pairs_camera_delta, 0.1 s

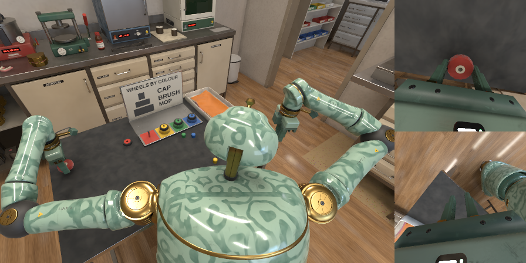R 333 19 810, -2 73 69, 2 69 -73, 22. L -537 137 803, -2 73 68, 55 58 -61, 55. Base. Camera 691, 2 -73 -68

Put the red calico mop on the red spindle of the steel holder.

R: position x=+0 y=+0 z=+0 | L: position x=+11 y=-24 z=-12 grip=-6 | base forward=+0 left=+0 turn_left=+0.0
